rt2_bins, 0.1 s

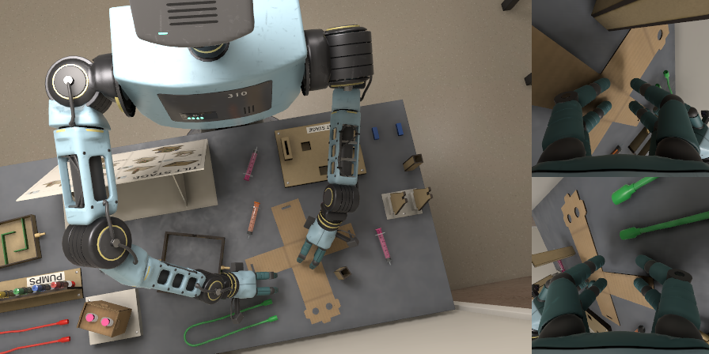R 449 42 813, 5 61 -79, -6 -79 -61, 39, tips 19 -28 131, 19 28 131, -19 28 131, -19 -28 131. L 395 167 809, 53 -36 -77, 63 -43 64, 25, tips 19 21 131, 19 -21 131, -19 -21 131, -19 21 131. Base. Camera 446 44 2101, -21 3 -98, 13 99 0

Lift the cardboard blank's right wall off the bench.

0 120 127 129 129 122 126 164 128 128 128 128 128 128 128 129 128 128 128 128 128 128 128 128 128 128 182 128 128 128 128 128 128 128 128 128 128 128 128 128 128 128
